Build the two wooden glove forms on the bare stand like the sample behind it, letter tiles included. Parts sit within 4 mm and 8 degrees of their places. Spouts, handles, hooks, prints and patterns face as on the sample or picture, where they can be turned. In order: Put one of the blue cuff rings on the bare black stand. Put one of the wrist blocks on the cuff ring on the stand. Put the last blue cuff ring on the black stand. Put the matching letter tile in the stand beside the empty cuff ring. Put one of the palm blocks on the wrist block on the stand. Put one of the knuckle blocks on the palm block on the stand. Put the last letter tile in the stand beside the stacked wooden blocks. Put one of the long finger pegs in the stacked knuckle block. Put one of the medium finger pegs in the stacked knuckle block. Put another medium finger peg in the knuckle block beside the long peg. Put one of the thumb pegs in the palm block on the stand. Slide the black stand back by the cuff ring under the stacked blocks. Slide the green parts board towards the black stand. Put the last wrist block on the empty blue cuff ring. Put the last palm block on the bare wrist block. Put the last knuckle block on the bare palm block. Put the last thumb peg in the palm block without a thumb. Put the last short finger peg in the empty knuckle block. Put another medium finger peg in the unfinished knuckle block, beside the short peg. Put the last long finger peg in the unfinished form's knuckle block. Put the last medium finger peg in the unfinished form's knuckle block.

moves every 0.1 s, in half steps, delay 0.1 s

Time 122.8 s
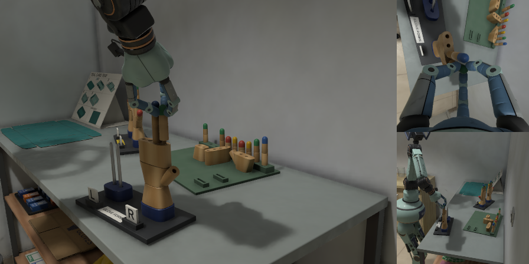C512 R480525428516583554594470518012t500487645i512508645m488508645e400426414

R500530502
R500528502
R500524502
hold
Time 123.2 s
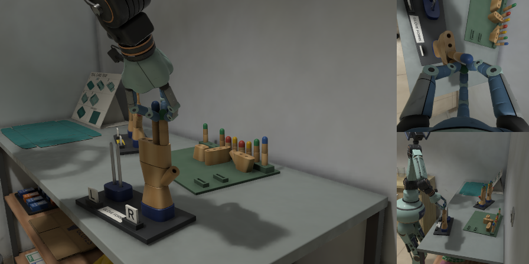C512 R480528428516583554594470518012t500488644i513509645m489509645e401427414

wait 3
R500516504
R502510504
R502506504
R500502502t500518490i475485483m524484483
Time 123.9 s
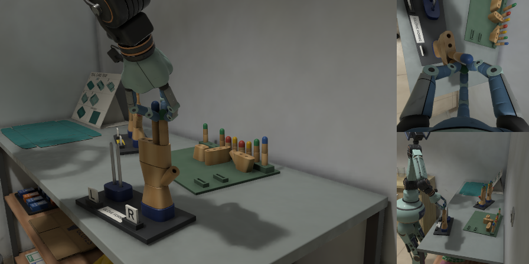C512 R480528428516583554594470518012t500488644i513508645m489509645e401427414

R500502502t500506497i491495495m509494495
Rt500499500i501501500m500501500
Rt500497499i503502500m498502500
Rm497502500
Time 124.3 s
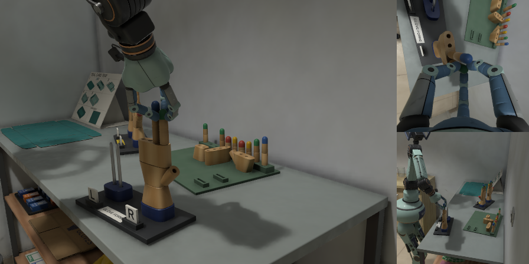C512 R480528428515583554594471518015t500486645i514509646m488510646e401427414

R500502500
Rt500499500
hold
R500498500
R498484496
R498472496t500499500i501501500
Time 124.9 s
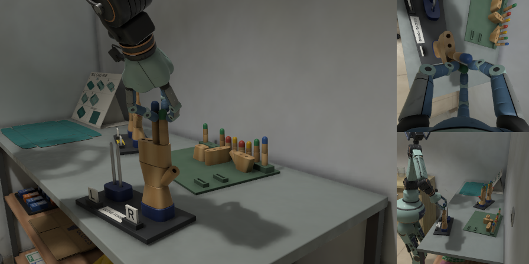C512 R480528428515583554594471519020t500484644i516510645m485511646e401427414

R504478518498504500500t500497501i503501500m497501500
R511492546498508502500t500495502i503501501m496500500
R517508576498512502500t500495502i503501501m496500501
R524522596498516502500m497500501
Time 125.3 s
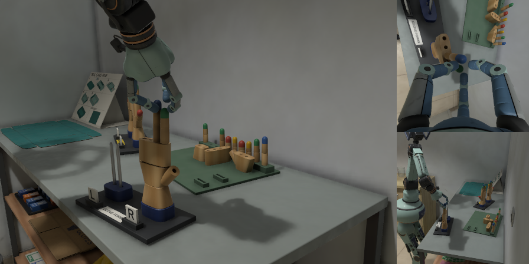C512 R481524432516583553595472516024t500481645i518511645m484512646e399426416

R526532610498516502500t500497502
R528538618498516502500m498498500
R526532610498516500500
R524528602500518500500
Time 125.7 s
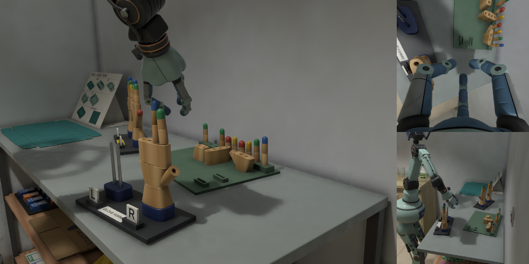C512 R486528451520585549596473507029t500477646i519511646m481512647e401427424

R524528602500518500500
R526528606498516500500
R526528606498516500500
R526530606500516500500
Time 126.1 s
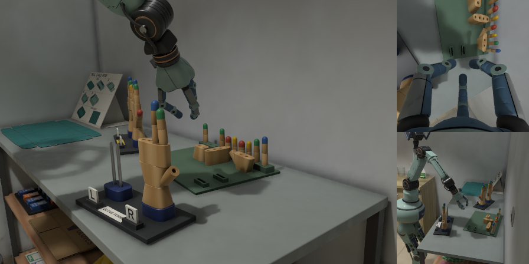C512 R492535476526586544596474494030t500477647i519512646m480512647e406431433

R526530604500516500500
R526528604500518500500
R526528606500518498500
R524528606500516498500
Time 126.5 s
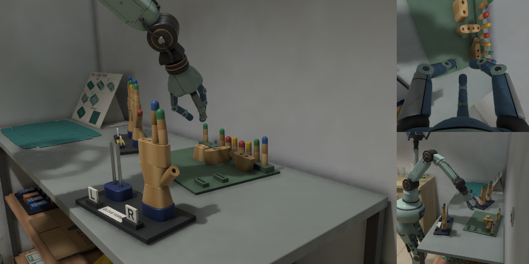C512 R498542499530587540595475482030t500477647i519512646m480512647e412439445

R526530606502516498500
R526530604502516498500
R526530604500516498500
R526528606500516498500
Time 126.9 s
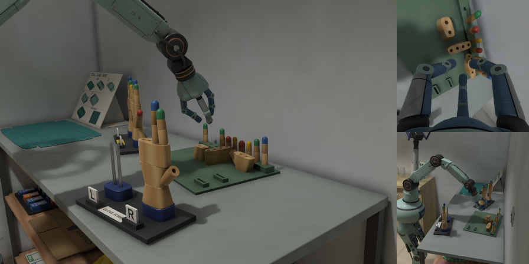C512 R504548521536586536592474471030t500477647i519512646m480512647e418450458

R526528606502516498500
R524528598502516498500
R521528584502514498500
R519524566502510498500
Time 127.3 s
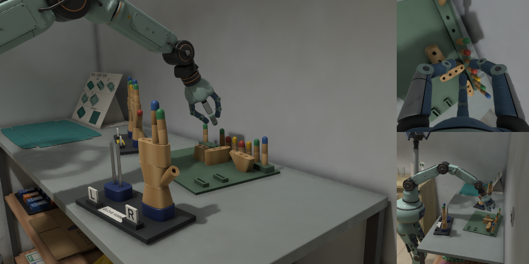C512 R509554544540586532588474460030t500477647i519512646m480512647e422468472

R515520538
R510516516
R506508504
R502504500
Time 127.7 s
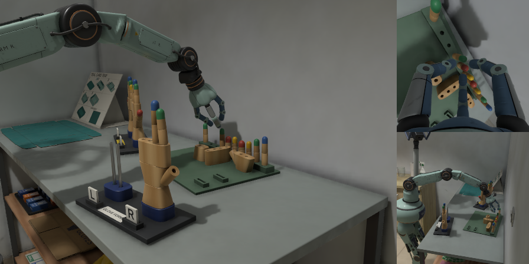C512 R512558554542586530586474456030t500477647i519512646m480512647e424481478

hold
hold
hold
R506512504
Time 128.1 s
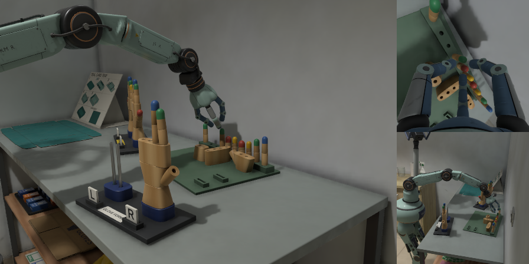C512 R513559554542585531586473456030t500477647i519512646m480512647e424482479

R512524508
R514532510
R516530512
R512524510
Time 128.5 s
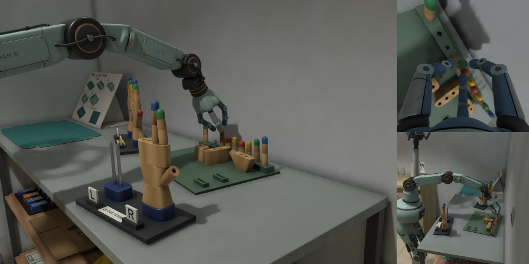C512 R515564555542585530586474456030t500477647i519512646m480512647e425488480

R508516506
R504508504
hold
R500500500
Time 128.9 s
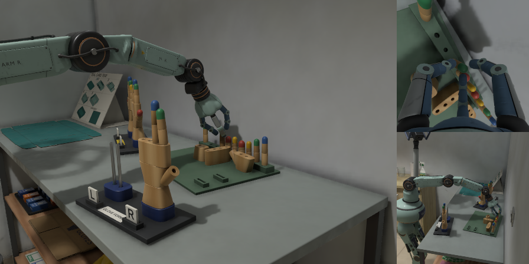C512 R517567556542585530586474456030t500477647i519512646m480512647e426496481

Rt500507500i496497501m505497500
Rt500504500i499499500m502499500
Rt500505498i494496498m506496498
Rt500506500i495497500m504497500
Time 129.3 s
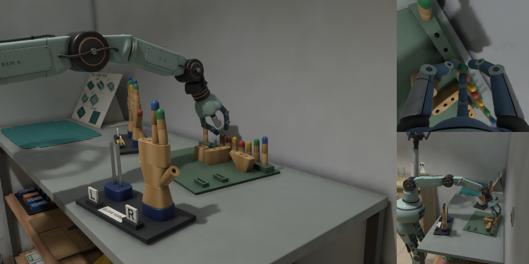C512 R517567556542585531586473456024t500481647i518510647m482510647e426496481

Rt500505500i497498500
Ri498499501m503499501
Rt500498500i501501500m504498500
Rt500504498i496497498m504498498
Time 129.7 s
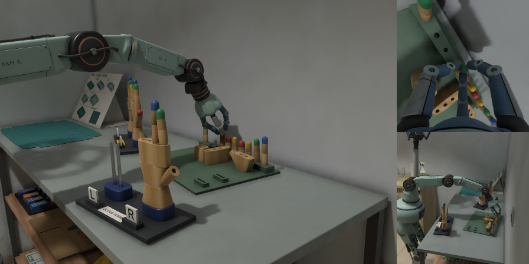C512 R516567556542585531586473456017t500485647i515509647m486508647e426496481

Rt500508496i491494495m507495495
Ri490494495
Rm507496496
hold
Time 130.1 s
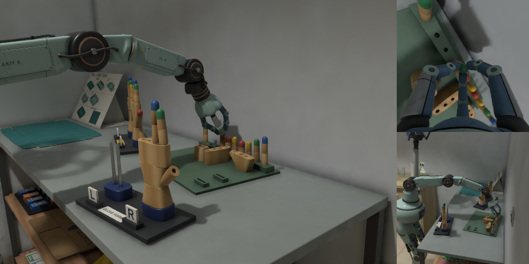C512 R517567556542585531586474456014t500486646i514508646m487507646e426496481

hold
R500486500t500511495i486491492m513493493
R500470500t500517491i479487486m520489487
R498458494t500518491m520488487
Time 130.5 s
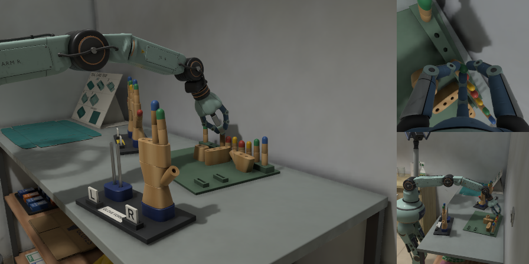C512 R517566556542585531586474456014t500486646i513508646m487507646e426495481

R494454484500502500500t500517491i479487486
R485452460498504500500i480487487
R475454434498506502500
R469460417500508504500
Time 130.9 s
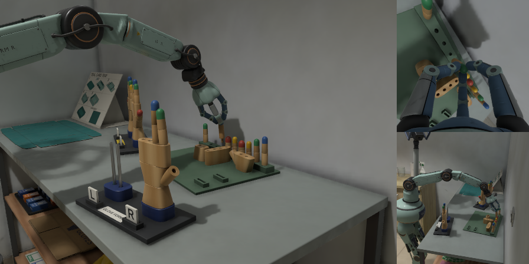C512 R514555550543586529585473454012t500487646i513508646m488507645e425482478

R464464407498508504500
R462470405498508504500t500519489i477485484m522487484
R462472405498508504500t500521488i475484482m525486482
R464472405496508504500t500522487i474483480m526486481
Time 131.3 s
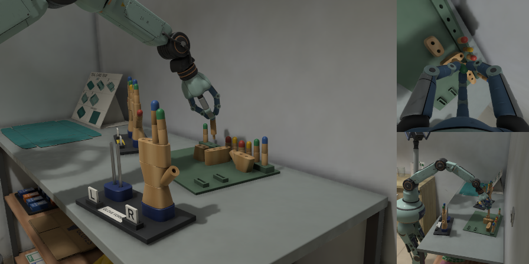C512 R508548533543586527583475450012t500487646i513508646m488507645e418458467

R464472407496508502500i474483481
R464472407498508502500
R464472405498508504500
R464472407498510504500
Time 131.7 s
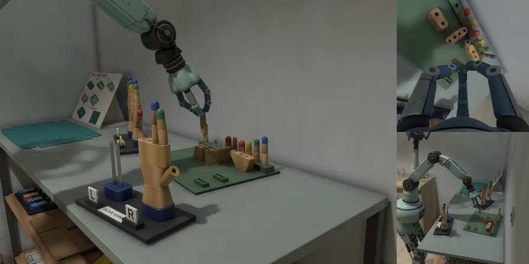C512 R499541509543587524580475445012t500487646i513508646m488507645e410442455

R464472407498510504500
R464472405496508504500
R464472407496508504500t500521487i475483481m525486482
R464470405498508502500
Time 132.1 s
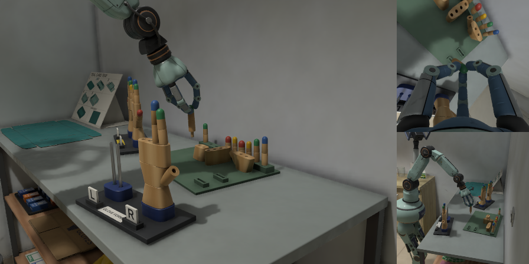C512 R491535489543588520576476440012t500487646i513508646m488507645e401431444

R466470407498508502500
R466470407498510504500
R464472405498510504500
R464472405498508502500
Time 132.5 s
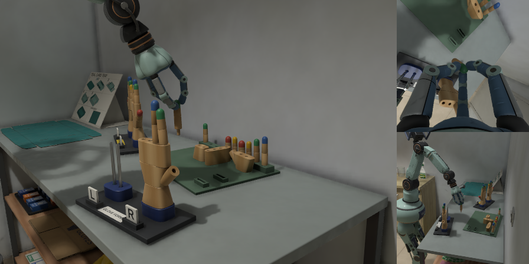C512 R483528468543589517572477435012t500487646i513508646m488507645e390423434

R466470407498508502500
R466470409498508502500
R466472411498508502500
R473480422498508502500
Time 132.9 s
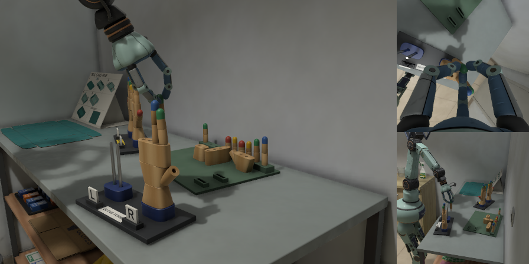C512 R475521447543589514569477431012t500487646i513508646m488507645e377418426

R479488440498506502500
R489502466
R498512488t500519489i477484483m523487484
Rt500515492i482487488m518490489
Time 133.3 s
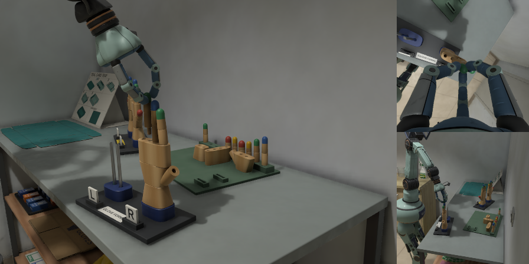C512 R471520437543589512567478429012t500487646i513508646m488507645e370417424

R502504502498502500500
hold
R500500500500500500500
hold
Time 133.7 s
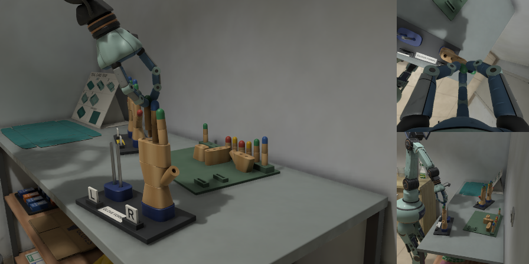C512 R471521437543590511566477429012t500487646i513508646m488507646e371417424

hold
hold
R500506500502500500500
R500512498504500502500
R500512498504500502500
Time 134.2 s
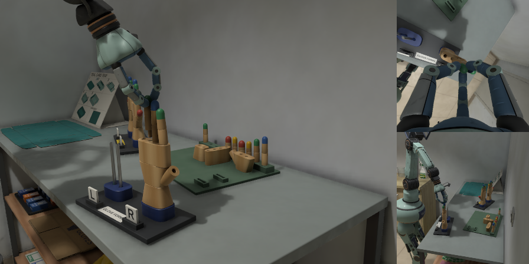C512 R471521437543590512566477429012t500487646i513508646m488507646e371417424

R500512500
R500512500
R500510500
R500512500t500517490i480486486m520489486
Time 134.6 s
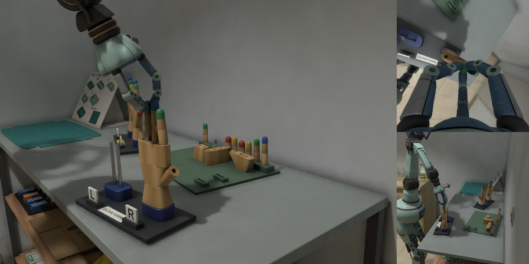C512 R471524436542590513566479428012t500487646i513508646m488507646e373418424

R500514500t500519489i477484484m523487484
R500512500t500521487i474483481m525486482
Rt500522487i473482480m525485481
hold
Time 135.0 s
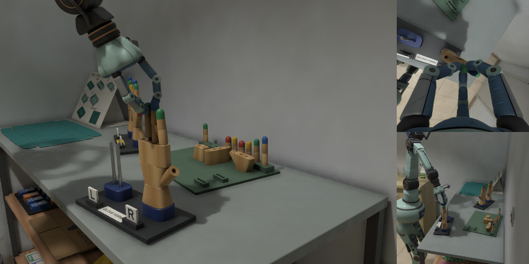C512 R471525436543589513566479428012t500487646i513508646m489507645e374418424

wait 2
R500514500
R500520500
R500524500
R502526500
R502524500
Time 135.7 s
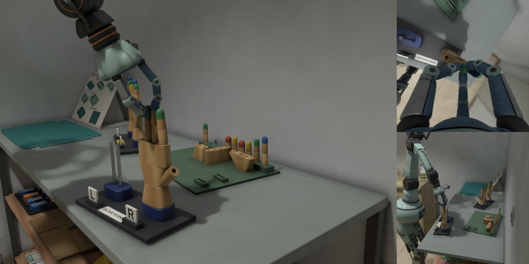C512 R471527436543589513566479428012t500487646i513508646m489507645e375418424

R500524500t500522487i472484480m525485481
Ri471483479m526484480
hold
Rt500523486i470482477m527483479
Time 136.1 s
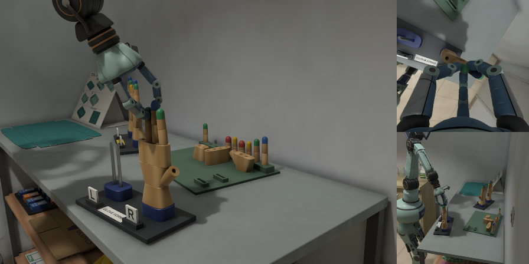C512 R471528436544589513566479428011t500488645i514508646m490508645e376418424

hold
Ri469482477
Rt500523485m527483478
Rt500524485i469482476m528482477
hold
Rt500524485i468481475
R502516500
R502510500t500524484m529482476
R502506500
R502502500t500519489i474485483m523486483
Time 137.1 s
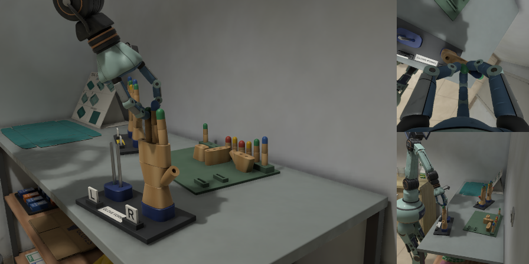C512 R471528436543589513566479428011t500488645i514508645m489508645e376418424

R502500500t500507497i491494496m509495496
Rt500499500i501500500m500501500
Rt500497500i503502500m498502500
Rt500497499i503502499m497502499
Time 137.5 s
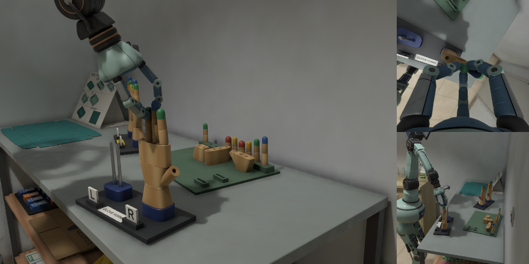C512 R471527436542590513566479428015t500486646i515509646m488508646e376418424

hold
Rt500498500i501501500
Rt500499500
R500498500
R496484498
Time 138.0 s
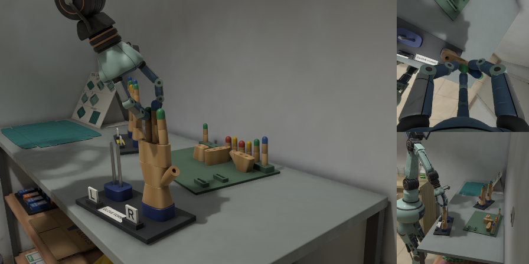C512 R471528436542590513566479428020t500483645i517510645m486510645e376418424

R494472502t500495501i503502501m496502501
R502480524500500498500t500493501m494503501
R515496550500498498500t500493501i504502500
R529516574500498498500i503501500m495501501
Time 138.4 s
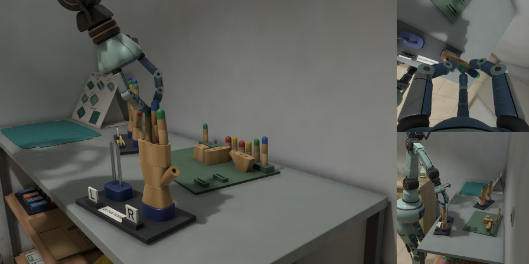C512 R471524438543589513566479428026t500479646i519512646m483511645e373417424

R538532591502498498500m496500501
R542540603502496496500m501496501
R546550611502496496500t500499501m507491500
R546550613504496496500m513486499
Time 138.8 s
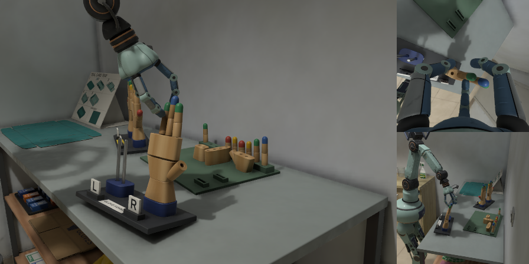C512 R479529458545589513567476429045t500475646i522513646m467527648e383420429

R544548611506496496500t500499500m517483497
R540540603506496496500m505494499
R538538599504496496500m500499500
R538538597502496496500m497502500
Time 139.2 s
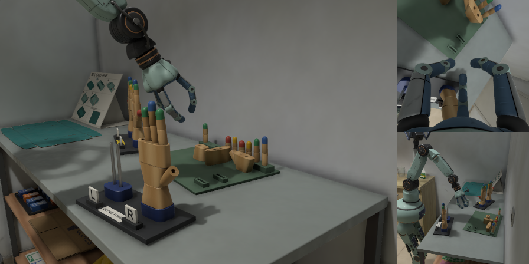C512 R488538481546587515568476431033t500474646i522513646m481511647e397427440

R540538599502496496500m498502500
R542538599502496494500
R540538595
R540538597502498496500
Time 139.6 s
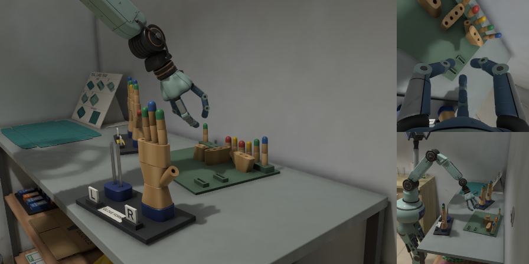C512 R497546503548586517569474432035t500474646i522513646m478513647e407438452

R542538599502496494500
R542538599502496494500
R540536597
R540536595502498496500
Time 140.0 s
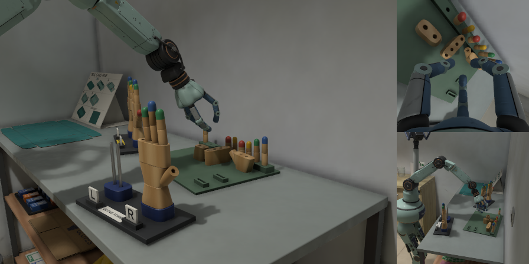C512 R506554524550584518569473433035t500474646i522513646m478513647e416453465

R540538595502496494500
R535534581
R529530564502498496500
R523524536
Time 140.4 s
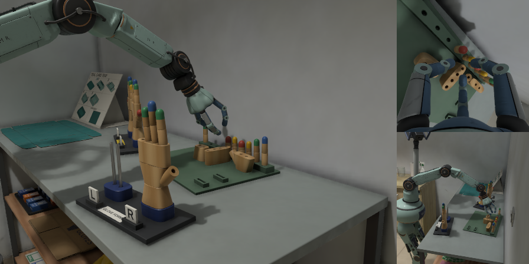C512 R513562544552583519570471434035t500474646i522513646m478513647e421473477

R514518514
R506508504
hold
hold
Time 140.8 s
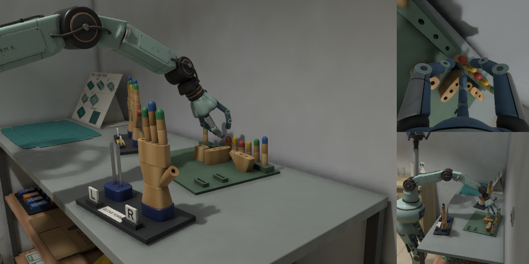C512 R516565547553583520570471434035t500474646i522513646m478513647e423482479

hold
hold
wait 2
R508512502
R516524506
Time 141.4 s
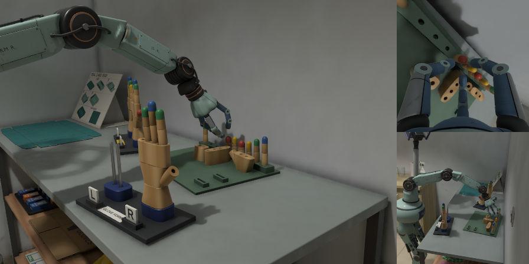C512 R516565547553582520570471434035t500474646i522513646m478513647e423482479

R522532508500498502500
R520528508
R516524506
R510516504
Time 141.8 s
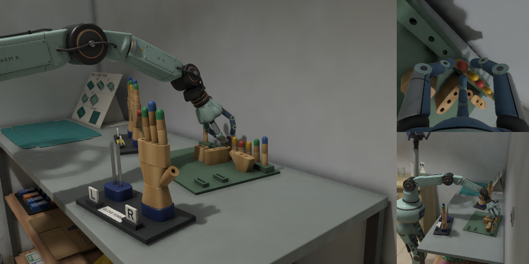C512 R520571548552583520571472435035t500474646i522513646m478513647e426491480

hold
hold
R500500500t500505500i496498500m505497500
Rt500511500i491495500m510494500
